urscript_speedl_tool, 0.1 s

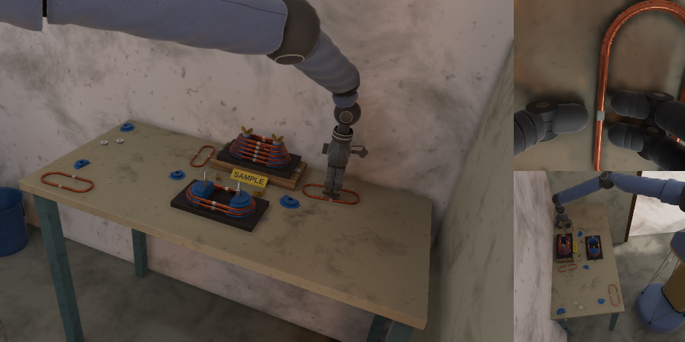R 299 700 1108, 0 100 1, -19 1 -98, 17, tips 0 -21 158, 15 19 159, -15 18 159. Base. Camera 702, 4 51 86, 100 -9 0

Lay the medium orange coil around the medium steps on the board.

speedl(in_tool([0.000, 0.000, 0.000, 0.00, 0.00, 0.00]), a=5)
rq_move(242)
set_thumb([0.000, 0.000, 0.000])
set_index([0.000, 0.000, 0.000])
set_middle([0.000, 0.000, 0.000])
set_base([0.000, 0.000, 0.00])
